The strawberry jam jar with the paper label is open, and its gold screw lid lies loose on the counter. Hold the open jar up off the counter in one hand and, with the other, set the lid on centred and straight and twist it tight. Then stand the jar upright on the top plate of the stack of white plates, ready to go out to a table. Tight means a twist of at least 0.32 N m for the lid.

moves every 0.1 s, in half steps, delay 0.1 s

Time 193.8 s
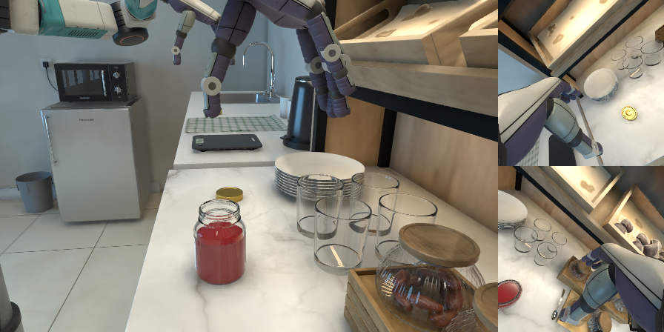C519 R505510333500600500599500513093t515490622i521603619m504605623r487605619l472601598e433504277 L476502440500600500401500487093t515510622i521397619m504395623r487394619l472398598e415481507

hold
R497506500507502501500t500504500i500497501m500496500r500496500l500498501 L504516495500494500500t500496500i500503501m500504500r500504500l500503501
R492520501518504499500t500506501m500498500 L508542486500484500500t500493500i500506502m500507500r500507500l500505503
R486534502528504500500t501520503i500491503m500494501l500498501 L516568477500472500500t500490500i500509503m500510500r500510500l500507504
R483542502537506499500t500501500i500499501m500498500 L520586472500466500500t500494501i500503501m500502500r500505500l500504502
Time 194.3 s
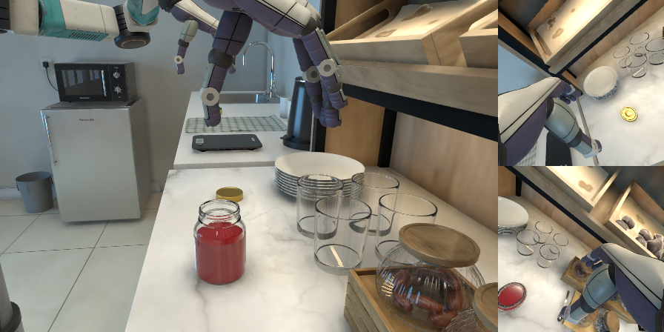C519 R504515334500599513599499511088t515497623i521600620m504602623r488601620l472599599e427507274 L478511437500600500403500475086t515503622i521402621m504401623r488401620l472403601e419485503

R482546503541506500500t500509500i500496501m500496500 L521594471500464500500t501480500i500509502m500506500r500504500l500503501
R481548505541506500500t500491498i500503499m500501499 L521596471501462498500t500499500i500501500m500502500r500501500l500499500
R481548505541508500500 L522596469501462498500t500495500i500505501m500503500r500502500l500501500e539546449
R479550504541508500500m500502500 L522596469500462500500t499507499i500499500r500501500
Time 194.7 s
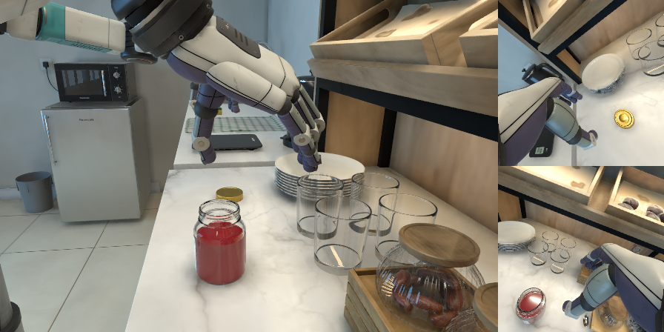C519 R500525336502590543600496504087t515497623i521599620m504600623r488601620l472599600e412513267 L484533431500600500414500448073t515495623i521407622m504405623r488405620l472405602e428496493

R481550505541508500500t500497499 L521594471500462500500i500499500
R479550506541506500500 L521594471501462498500
R479552506541506500500 L519586474501466498500t500502500
R481552505541508500500 L515572479501472498500e513538452
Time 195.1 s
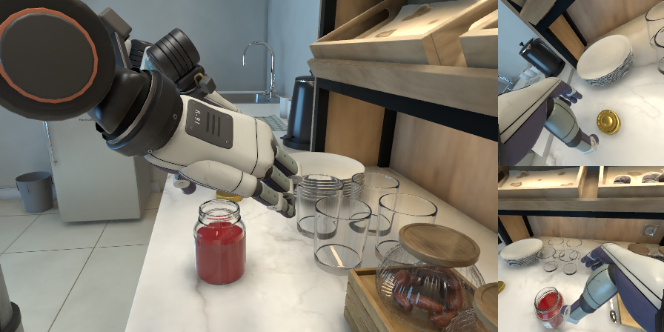C519 R495536338505572569600496498091t515495622i521600620m504601623r487601619l472599600e398521267 L488554424500600500432500426077t515498622i521406622m504406623r488405620l472406602e434509479

R479552506541508500500 L511546486498482499500e509520469
R481552508541506500500 L505516494498492499500
R481552508541506500500
R481550508541508500500
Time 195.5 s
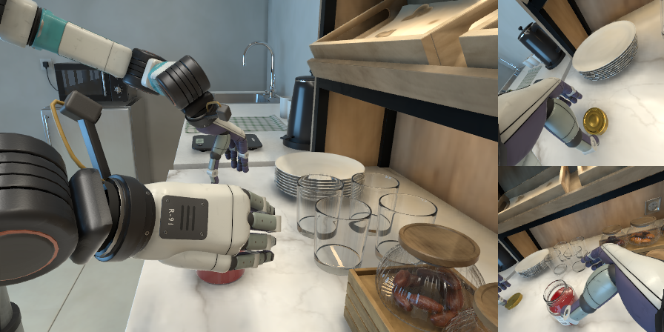C519 R491546340509546588600497491091t515495622i521600620m504601623r487601619l472599600e385533273 L490560422500600500439500421078t515499622i521406622m504406623r488405620l472406602e435511475

R481548508537508499500
R484540507531506499500
R491524505520504501500
R496508502
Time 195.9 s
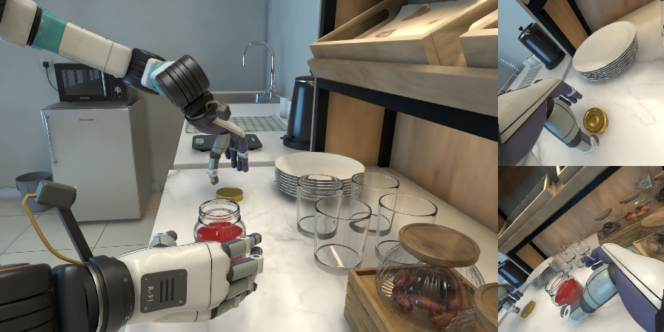C519 R488554342513526596599500486091t515495622i521600620m504601623r487601619l472599600e378543283 L490560422500600500439500421078t515499622i521406622m504406623r488405620l472406602e435511475

R497502500501500498500
L497500500
R499498502
R501498498
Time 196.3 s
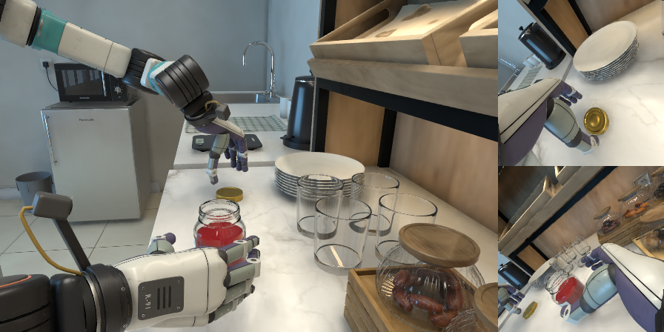C519 R488554342514524596599499486091t515495622i521600620m504601623r487601619l472599600e377545286 L490560423500600500439500421078t515499622i521406622m504406623r488405620l472406602e435511475

hold
hold
hold
R499500502 L497498500
hold
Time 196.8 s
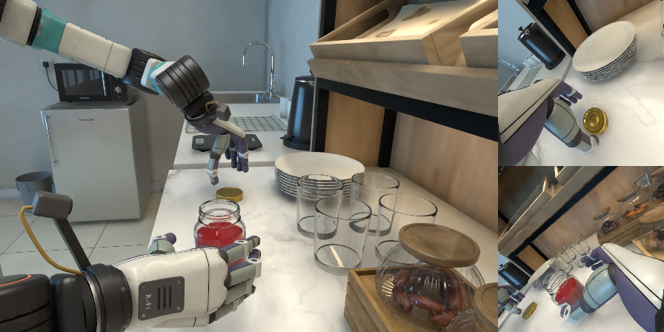C519 R488554341514524596599499486091t515495622i521600620m504601623r487601619l472599600e377545286 L490560422500600500439500421078t515499622i521406622m504406623r488405620l472406602e435512475

R499498502 L499498502
R499498502
hold
R500502503t500503500i500502500m500498500r500498500l500501500 L500502500t500498500i500502501m500502500r500501500l500495498
R503508515i500499500m500496500r500496500l500499501 L500512500t500495500i500505501m500505500r500504500l500497499
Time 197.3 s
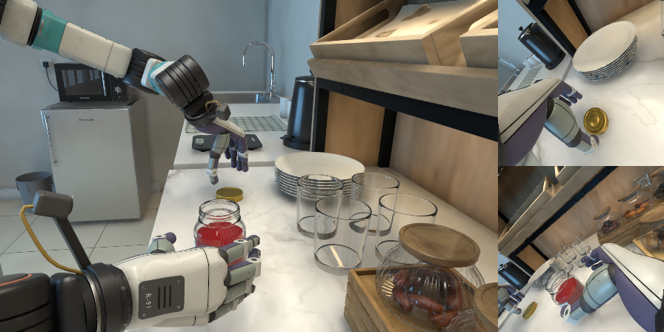C519 R488554342514524596599499486091t515495622i521600620m504601623r487601620l472599600e377545286 L490559423500600500439500421078t515499622i521406622m504406623r488405620l472406602e435512475

R505516529t500503500 L498526499l500501501
R504520539l500498501 L500534500t500496500i500504501m500504500r500504500l500506503
R506520543t500503500i500498501m500497500r500498500l500497502 L500534500t500496500m500501500r500503500l501507503
R506516541t500503500i500495502m500496500r500497500 L500528500t501483499i500509501m500504500
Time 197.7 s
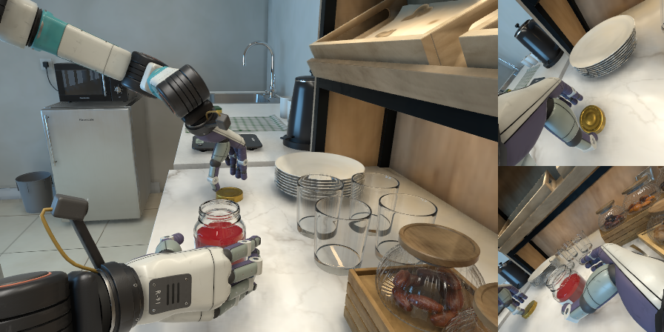C519 R489557347514524596599499486085t515498622i521599620m504598623r488597620l472598600e378547288 L490565423500600500439500421069t515494622i521411623m504410623r488409620l472406602e434514474

R505512535m500497500l500497502 L498522499t500501500i500501500m500501500l501500500
R503506525 L500516500t500496500i500503500m500503500l500501500
R501502518 L499512502t500508500i500496499m500499500
R500500510 L499506502
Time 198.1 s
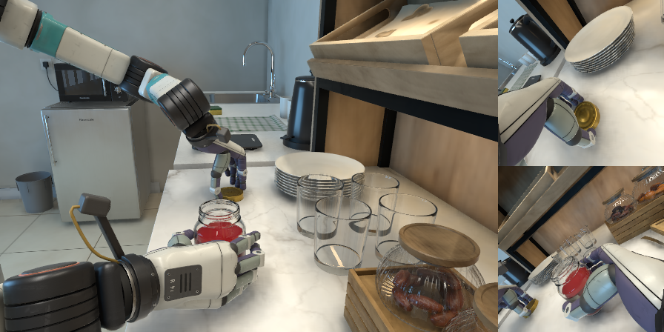C519 R490560355514524596599499486079t516501622i521594622m504594623r488595620l471595602e380550292 L490570422500600500439500421060t515489622i521414623m504413623r488411620l473409604e433516474

Lt500504500i500497500l500501501
Ll500502501
R498498499t499502500i500498500m500498500r500498500l501498501 Lt500499500i500506500m500502500r500502500l500496499
Rt499505500i500495501m500495500r500495500l501496502 Lt500495500i500505500m500505500r500504500l500498499
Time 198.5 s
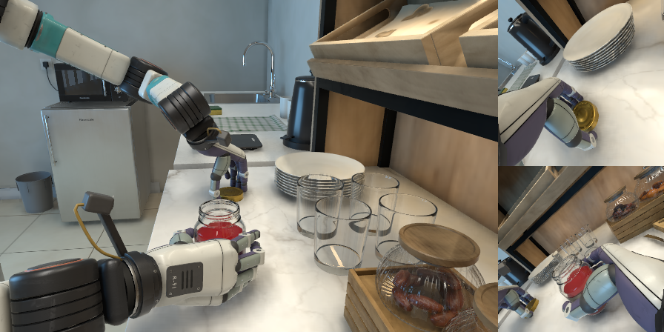C519 R490560356514524596599499486078t516501622i521594622m504594623r488595620l472594602e380550292 L490571422500600500439500421066t515493622i521412623m504412623r488411620l472412605e433517474

Ri500497501 L502500501i500504500r500504500l500501500
Rt500504500i500496501m500495500r500495500l500496502 Li500504500m500505500r500504500l500503501
Rt500499500i500494500m500495500r500495500l500496501 Li500506500m500505500r500505500l500499500
Ri500501500m500495500r500495500l500496501 Lt500503500i500501500m500505500r500505500l500499500
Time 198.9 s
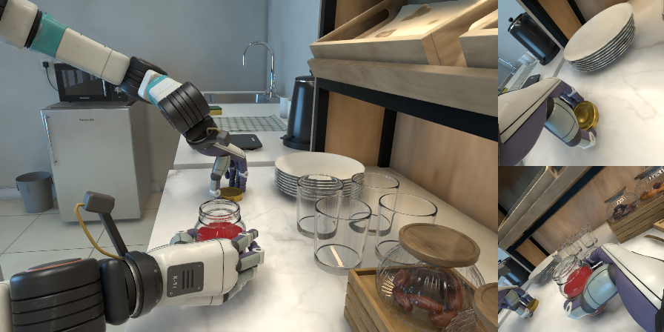C519 R490560356514524596599499486071t515504622i521591623m504589623r488590619l472590604e381550292 L490571423500600500439500421057t515489622i521417623m504417623r488415620l472411604e433517474

Rm500495500r500495500l500497501 Lt500494499i500503500m500502499r500506500l500502501
Rm500495500r500495500l500501500 Lt501476496i499510500m500504499l500506502
Rt500501501i500496501m500500499l500501500 Lt503462490i499519498m500507498l500508502
Rt501518499i500487501m500497499r500498500l500497501 Lt503462489i499522497m500511498l500509502
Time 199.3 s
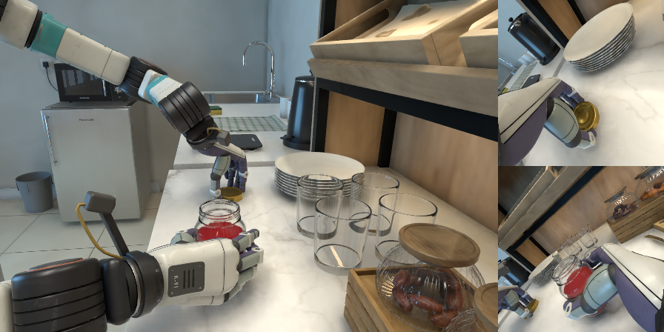C519 R491560357514524596599499486071t515502622i521591622m504585623r488585620l472586605e381550292 L490571423500600500439500421055t515488622i521419623m504418623r488422620l472413605e433517474

Rt502534496i499480501m500493499r500497500l500495501 Li499525496m500514497r500502500
Rt503542492i499478500m500489499r500494500 Lm501515497l500505501
Rm500488499 Lr500502500
Rt503542490i500477498m500487498l500497501
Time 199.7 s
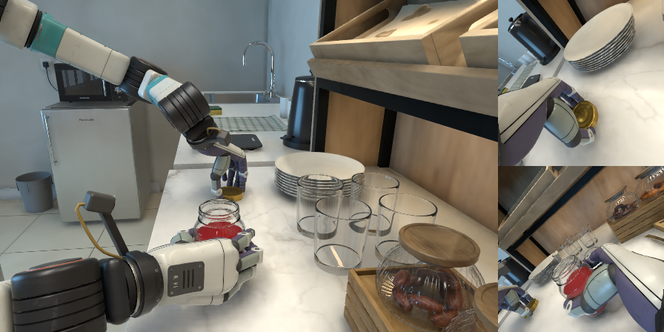C519 R491560357514524596599499486065t515504623i521586623m504583623r487583620l472582606e381550292 L490571423500600500439500421052t515486622i521419623m504418623r488424620l472422607e433517474

Rr500494499
Rt502543489
hold
Ri499480499r501493500
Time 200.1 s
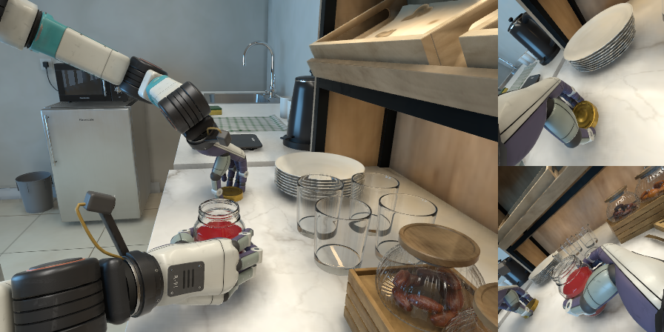C519 R491560357514524596599499486063t516505623i521584623m504583623r487583619l472580607e381550292 L490571423500600500439500421052t515486622i521419623m504418623r488424620l472423607e433517474

hold
R498498496
R497500495 L498500496
Rt500541489i500478498m501486497
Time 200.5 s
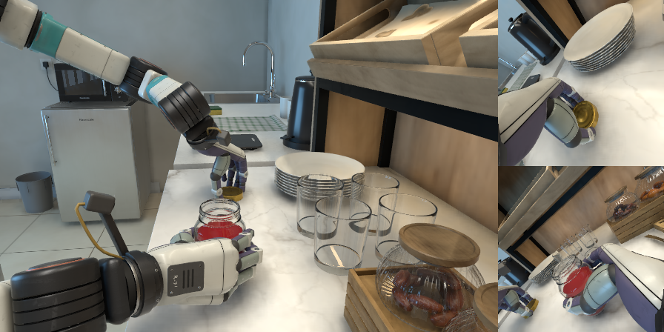C519 R490560356514524596599499486063t516506623i521585623m504584623r488584620l472580607e381550292 L490571422500600500439500421052t515486622i521419623m504418623r488424620l472423607e433517473

hold
hold
R500496500 L499496502
R500486500 L500482500
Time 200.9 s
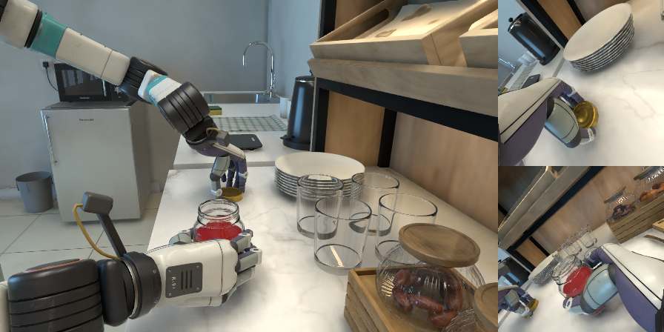C519 R490560356514524596599499486063t516506623i521584623m504584622r488584620l472580607e381550292 L490571422500600500439500421052t515486622i521419623m504418623r488424620l472423607e433517474

R500472500t499541489i500479499m500486498 L498464499500498500500
R498462512 L498440496500494500500e514474498
R496460527 L497422495500490500500e525452497
R494470549 L495410491500488500500e534428496
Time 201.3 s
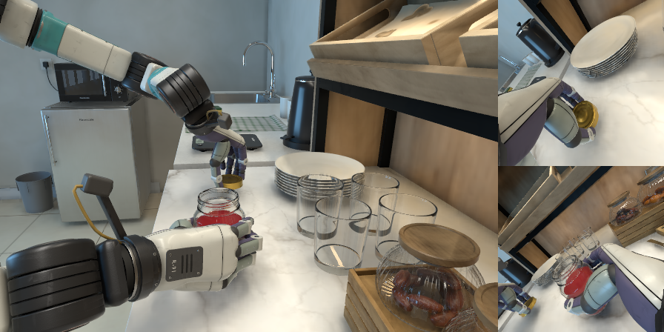C519 R490554359514524596599500486063t514506623i521585623m504584623r488585620l472580607e382548289 L490558421500600500443500418052t515486622i521419623m504418623r488424620l472423607e436510474

R491480565 L493404489500486500500e538408495
R491486575 L494402488502484501500e538390492
R493488576 L495406483502482501500t502464488e535382479
R491488578 L491416472500476500500e529384467
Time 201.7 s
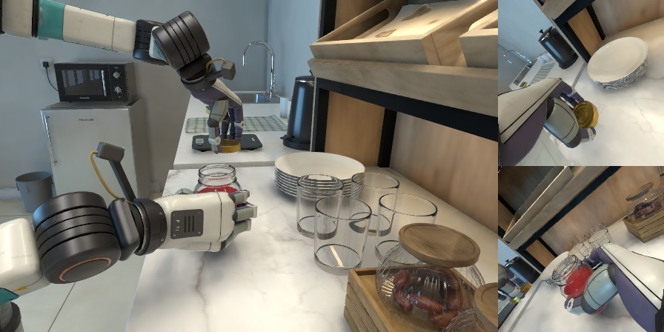C519 R489551375514524596599500486063t514506623i521585623m504584623r488585620l472580607e384554300 L488538419501600500453501412052t515486622i521419623m504418623r488424620l472423607e444488471

R490488579 L485430462499468502500e526390449
R492490581 L483452458499466502500e521416442
R492490581e500514544 L485468462500470500500e513442446
R492490581e506518569 L489484478502482501500e506470467
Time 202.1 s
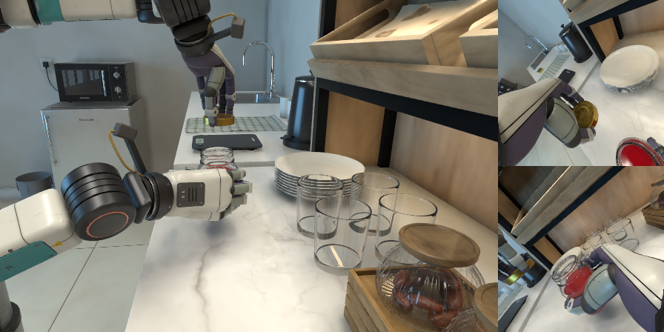C519 R487549393514524596599499486063t514506623i521585623m504584623r488585620l472580607e385559315 L485526410501600500476500403052t515486622i521419623m504418623r488424620l472423607e448469460

R491488578t503540489r500492499e506520572 L495494493
R492490571e512510543
R493490553e514502524
R496494525e507500513
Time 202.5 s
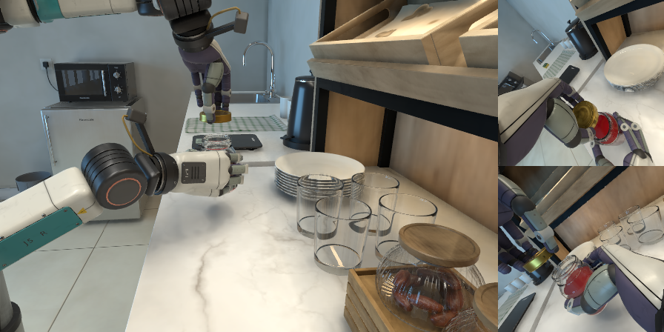C519 R485548408514524596599499486063t514506623i521585623m504584623r487585619l472580607e387562326 L485525410500600501478500402052t515486622i521419623m504418623r488424620l472423607e449467459

R498498506e502500504
Re501500498
hold
L498498499
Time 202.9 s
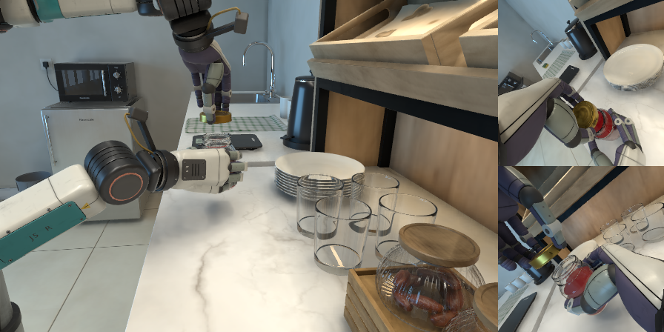C519 R485548409514524596599499486063t514506623i521585623m504584623r487585619l472580607e386562327 L485525409500600501478500403052t515486622i521419623m504418623r488424620l472423607e449467458

R500496500
L500504500
L498510499e501498496
R499498502 L498518496500500497500e501490493
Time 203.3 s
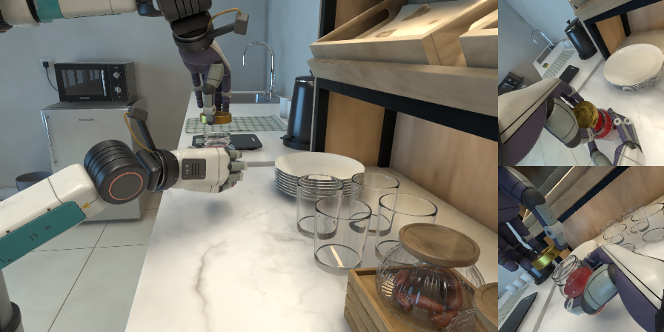C519 R485547409514524596599499486063t514506623i521585623m504584623r487585619l472580607e387562327 L485527409500600500478500402052t515486622i521419623m504418623r488424620l472423607e449467458

L499522494e501490493
L500522497e502496491
R497498497 L498520499e502498491
L498516499e502498491
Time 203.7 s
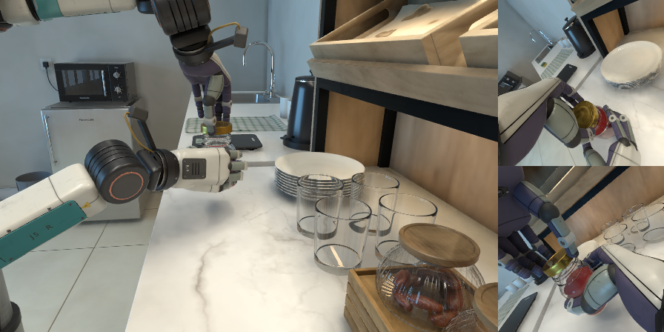C519 R485548409514524596599499486063t514506623i521585623m504584623r487585619l472580607e387562327 L485532408501600500478501402052t515486622i521419623m504418623r488424620l472423607e449466456

L500510500e501492493
Rt504540489 L500506500e500492497
R500496500l500498500 L497504500e501498496
hold
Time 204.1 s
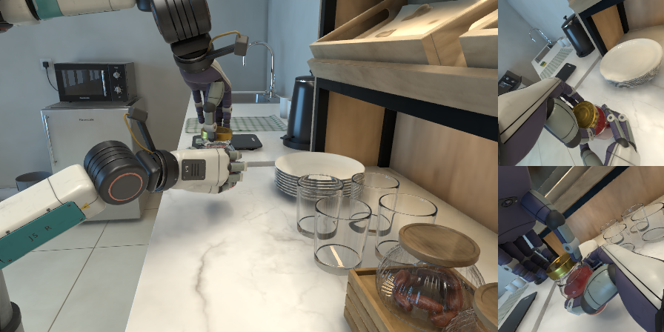C519 R485548409514524596599499486063t514506623i521585623m504584623r487585619l472580607e387562327 L485533408501600501478501402052t515486622i521419623m504418623r488424620l472423607e449465455

hold
Rt505540489l500501500
L497498500
L497496500e498488499
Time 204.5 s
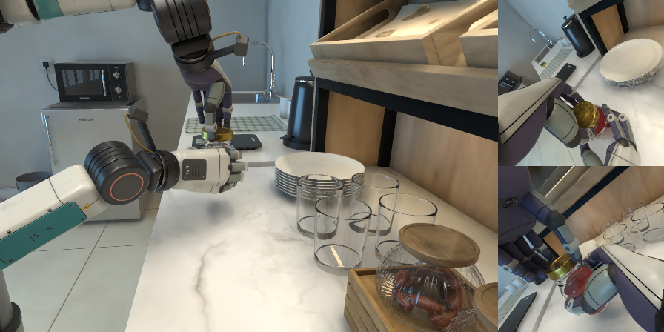C519 R486548409514524596599499486063t514506623i521585623m504584623r487585619l472581607e387562327 L485533409501600501478501402052t515486622i521419623m504418623r488424620l472423607e449465456

L494492501e497478497
R498496499l500498500 L496490499e498478493
R500498497500502503500 L498492499e497482497
hold
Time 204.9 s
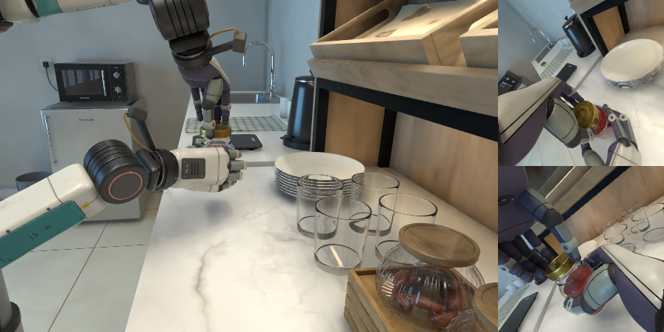C519 R485547409514524596599500485063t515506623i521585623m504584623r487584619l472579607e386562327 L485532409501600500478501402052t515486622i521419623m504418623r488424620l472423607e448460455

Rr500492500l500501500
hold
hold
R499498502
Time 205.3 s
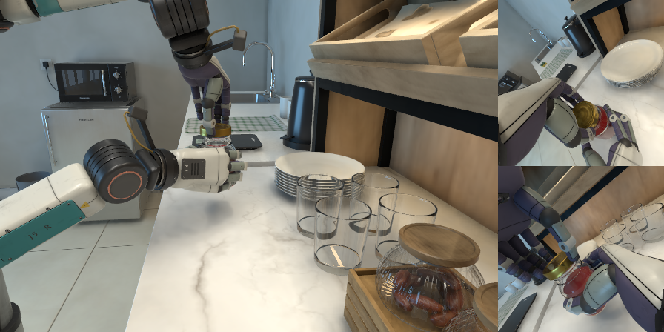C519 R485547409515524596599500485063t516506623i521585623m504584623r487584619l472580607e386562327 L485532408501600500478501402052t515486622i521419623m504418623r488424620l472423607e448460455

hold
Rt502540489r501492500l500499500 L499500502501500498500
L502500501
L500502500
L500504500
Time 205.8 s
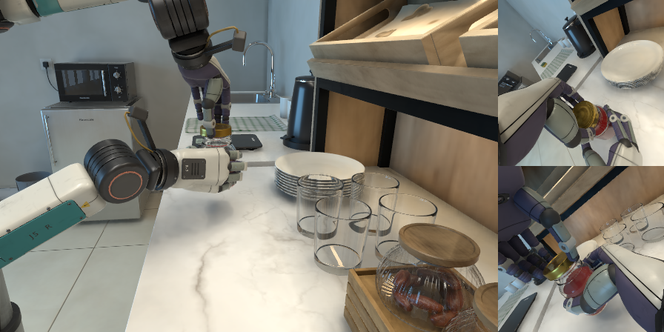C519 R485547409514524596599500485063t516506623i521585623m504584623r488584620l472579607e386562328 L485532409502600501478501402052t515486622i521419623m504418623r488424620l472423607e448460455

L497506500
L497504500
hold
Rt501540489r500493500l500501500 L500502500
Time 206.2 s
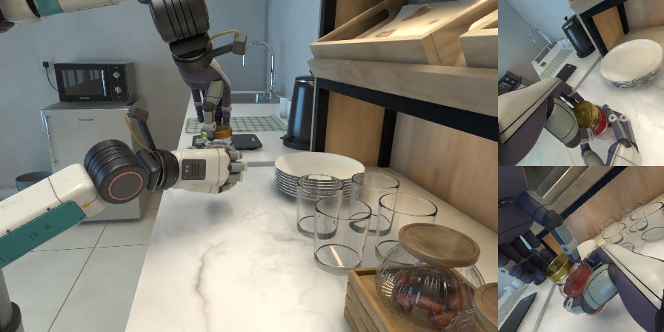C519 R485548409515524596599500485063t515506623i521585623m504584623r488584620l472579607e386562327 L485533408502600501478501403052t515486622i521419623m504418623r488424620l472423607e449461454

L502502501
R500496500 Lm501514498r500506499
hold
Ri500478499l500498500 L499500502
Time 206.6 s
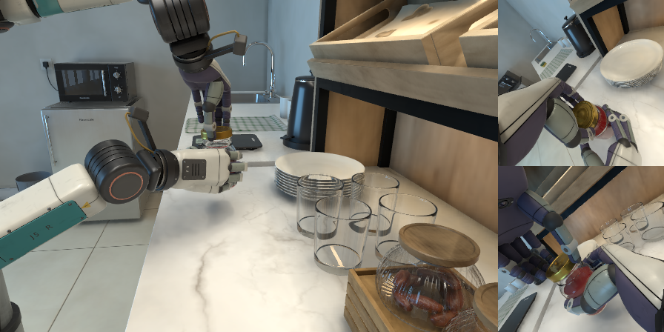C519 R485548409514524596599500485063t514506623i521585623m504584623r487585620l472580607e386562327 L485533409502600501478501402052t515486622i521419623m504418623r488425620l472423607e449461455

Lr500503499
L502500501
Rl500501500
Lr500504499
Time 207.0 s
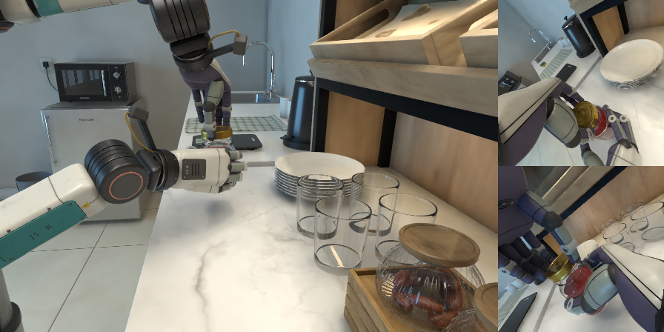C519 R485548409514524596599501485064t514506623i521585623m504584623r487585620l472579607e386562327 L485533409502600501478501402052t514486622i521419623m504418623r487425619l472423607e449461455

hold
hold
L498500499
L500500497
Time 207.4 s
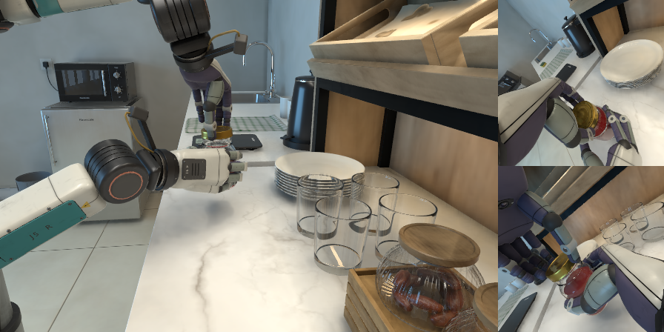C519 R485547409514524596599500485064t514506623i521585623m504584623r487585620l472580607e387562327 L485533409502600501478501402052t514486622i521419623m504418623r487426619l472423607e449461455

L503500497
hold
hold
L498496499
